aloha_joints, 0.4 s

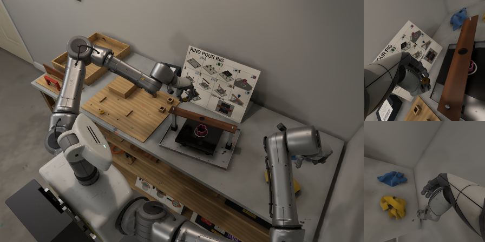R joints 62 97 -31 111 80 -93 58, 567 -521 1202, 1 0 -100, 89 -45 1, 46, tips 14 20 134, 25 82 135, 6 82 135, -11 43 71. L joints 111 59 -105 117 71 -46 67, 661 87 1041, 1 2 -100, -91 42 -1, 18, tips 16 -35 134, 25 -68 136, 7 -70 135, -11 -46 60. Torso joints 646. Base. Camera -76 -501 2002, 49 41 -77, 63 -77 0
[1.945, 1.032, -1.831, 2.038, 1.248, -0.799, 1.174, 0.17, 0.016, -0.035, 0.134, 0.025, -0.068, 0.136, 0.007, -0.070, 0.135, -0.011, -0.046, 0.060, 1.091, 1.686, -0.539, 1.935, 1.390, -1.626, 1.006, 0.44, 0.014, 0.020, 0.134, 0.025, 0.082, 0.135, 0.006, 0.082, 0.135, -0.011, 0.043, 0.071, 0.646, 0.000, 0.000, 0.000]

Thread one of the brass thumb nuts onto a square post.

[1.974, 0.833, -1.750, 1.900, 1.373, -0.780, 1.039, 0.03, 0.016, -0.048, 0.130, 0.024, -0.064, 0.133, 0.007, -0.062, 0.132, -0.011, -0.045, 0.061, 1.089, 1.687, -0.539, 1.937, 1.391, -1.624, 1.008, 0.44, 0.013, 0.020, 0.134, 0.025, 0.081, 0.136, 0.006, 0.082, 0.135, -0.011, 0.043, 0.071, 0.647, 0.000, 0.000, 0.000]
